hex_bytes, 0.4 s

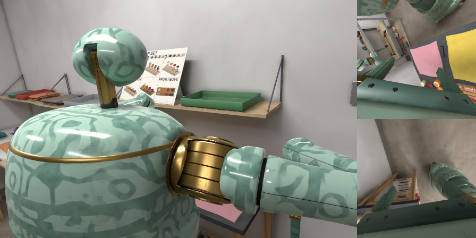R 292 490 547, 1 100 0, -54 1 -84, 110. L -78 371 906, 44 75 -49, -11 59 80, 110. Base. Camera 613, -2 28 96, 100 9 0

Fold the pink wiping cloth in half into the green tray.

80080080080080080000068C613AB85BCB59D2D000800800800
